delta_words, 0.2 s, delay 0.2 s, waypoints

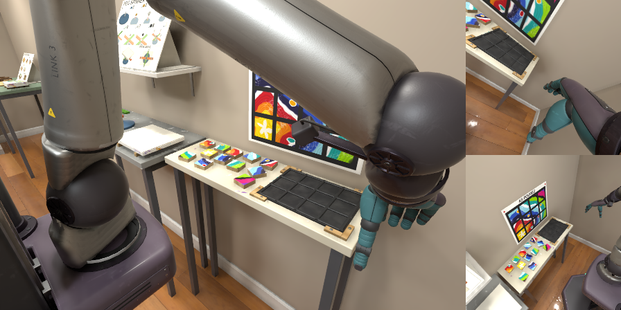R 201 274 272, 0 100 0, 69 0 73, 96, tips 15 -12 123, 21 106 124, 4 106 125, -13 107 122, -28 104 102. Base. Camera 437, -1 45 89, 100 2 0

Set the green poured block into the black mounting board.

R down 43 B500499500
